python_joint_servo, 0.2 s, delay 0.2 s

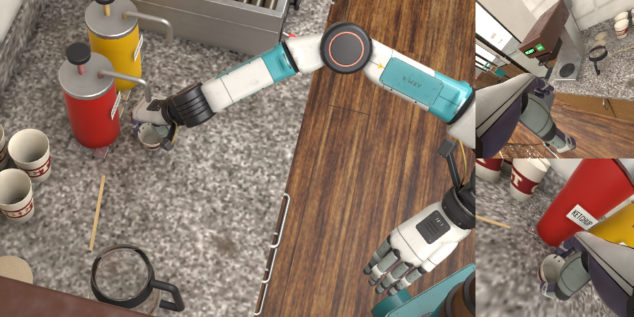R joints -57 124 25 60 87 -47 72, 583 -648 35, 0 0 -100, 46 -89 0, 51, tips 15 12 123, 21 77 123, 4 79 123, -12 72 120, -28 73 108. L joints 142 15 -86 88 99 -97 74, 448 -51 432, 0 0 -100, -100 0 0, 93, tips 15 10 122, 21 -103 119, 4 -105 123, -13 -106 119, -28 -102 98. Torso joints 354. Camera 966 190 1556, -30 -40 -87, -86 51 6
right.servo_j([-0.989, 2.166, 0.439, 1.055, 1.526, -0.812, 1.265])
right.gripper.move(0.051)
right.move_thumb(0.015, 0.012, 0.123)
right.move_index(0.021, 0.077, 0.123)
right.move_middle(0.004, 0.079, 0.123)
right.move_ring(-0.012, 0.072, 0.120)
right.move_little(-0.028, 0.073, 0.108)
left.servo_j([2.475, 0.267, -1.497, 1.539, 1.734, -1.695, 1.290])
left.gripper.move(0.093)
left.move_thumb(0.015, 0.010, 0.122)
left.move_index(0.021, -0.103, 0.119)
left.move_middle(0.004, -0.105, 0.123)
left.move_ring(-0.013, -0.106, 0.119)
left.move_little(-0.028, -0.102, 0.098)
torso.move(0.354)

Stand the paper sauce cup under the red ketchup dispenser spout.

right.servo_j([-0.989, 2.167, 0.438, 1.057, 1.524, -0.812, 1.268])
right.gripper.move(0.053)
right.move_thumb(0.015, 0.011, 0.123)
right.move_index(0.021, 0.079, 0.123)
right.move_middle(0.004, 0.080, 0.123)
right.move_ring(-0.012, 0.073, 0.120)
right.move_little(-0.028, 0.074, 0.108)
